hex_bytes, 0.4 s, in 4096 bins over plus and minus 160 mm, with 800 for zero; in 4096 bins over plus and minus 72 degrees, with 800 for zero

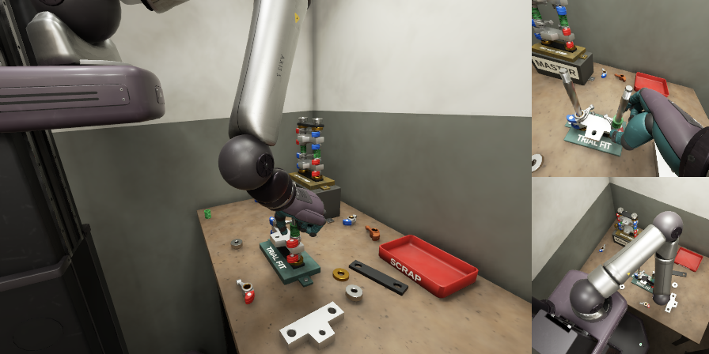R 47 262 455, -13 90 41, 96 1 28, 20, tips 15 23 124, 15 71 125, 6 44 66, -10 41 59, -22 41 53. Base. Camera 372, -2 30 95, 100 6 0

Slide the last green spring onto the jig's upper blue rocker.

8488066EE7FB7FF7EEC708008008008057F48008007F58558027EE83C8077E2842800800800
